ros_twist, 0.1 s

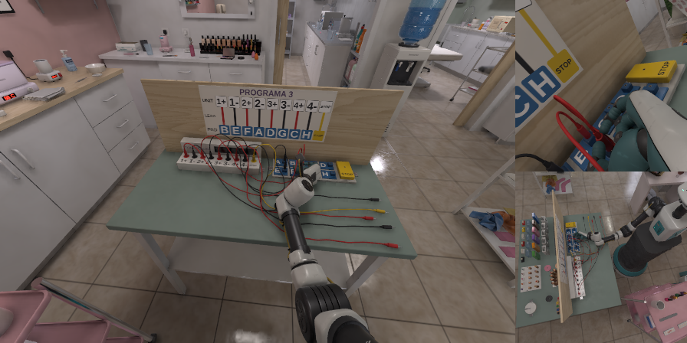R 742 -256 51, 91 17 -39, 18 -98 0, 4, tips 18 34 106, 18 60 108, 6 46 63, -11 43 55, -22 42 50. Base. Head -6 35. Camera 142 -12 567, 74 -8 -67, -10 -99 1

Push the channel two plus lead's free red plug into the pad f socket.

twist: {linear: {x: -0.002, y: 0.000, z: 0.027}, angular: {x: -0.03, y: 0.31, z: 0.00}}
gripper: {position: 0.008}
thumb: {thumb_x: 0.000, thumb_y: 0.000, thumb_z: 0.000}
index: {index_x: 0.005, index_y: 0.010, index_z: 0.003}
middle: {middle_x: 0.000, middle_y: 0.001, middle_z: 0.018}
ring: {ring_x: 0.000, ring_y: 0.000, ring_z: 0.000}
little: {little_x: 0.000, little_y: 0.000, little_z: 0.000}
cmd_vel: {linear: {x: 0.000, y: 0.000}, angular: {z: 0.00}}
head: {pan: 0.00, tilt: 0.00}
